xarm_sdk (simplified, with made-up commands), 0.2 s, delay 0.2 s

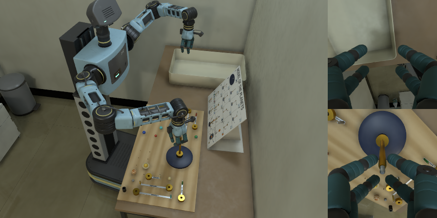R 527 -245 159, 1 0 -100, 75 -66 0, 12, tips 18 -14 130, 19 15 131, -19 12 130, -19 -12 130. L 387 371 272, 0 0 -100, 0 -100 0, 43, tips 19 30 131, 19 -29 131, -19 -29 131, -19 29 131. Base. Camera 738 -1008 1175, -24 66 -71, 94 34 0
right.set_servo_cartesian([526.8, -244.6, 158.7, 179.9, -0.4, 48.5])
right.set_gripper_position(95)
right.move_thumb(18.1, -13.8, 130.1)
right.move_index(18.6, 14.9, 131.1)
right.move_middle(-18.6, 12.1, 130.2)
right.move_ring(-18.6, -11.9, 130.4)
left.set_servo_cartesian([386.7, 370.8, 271.7, 179.9, 0.1, 0.0])
left.set_gripper_position(326)
left.move_thumb(18.6, 29.6, 131.0)
left.move_index(18.6, -29.4, 131.0)
left.move_middle(-18.6, -29.4, 131.0)
left.move_ring(-18.6, 29.4, 131.0)
base.move(0.0, 0.0, 0.0)

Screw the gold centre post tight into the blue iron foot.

right.set_servo_cartesian([545.0, -248.8, 157.9, 179.9, 0.0, 107.3])
right.set_gripper_position(111)
right.move_thumb(18.1, -15.5, 130.9)
right.move_index(18.6, 15.5, 131.1)
right.move_middle(-18.6, 14.3, 131.0)
right.move_ring(-18.6, -15.1, 130.8)
left.set_servo_cartesian([386.8, 370.7, 271.8, 180.0, 0.1, 0.0])
left.set_gripper_position(327)
left.move_thumb(18.6, 29.5, 131.3)
left.move_index(18.6, -29.4, 131.5)
left.move_middle(-18.6, -29.4, 131.5)
left.move_ring(-18.6, 29.4, 131.5)
base.move(0.0, -0.1, 0.0)
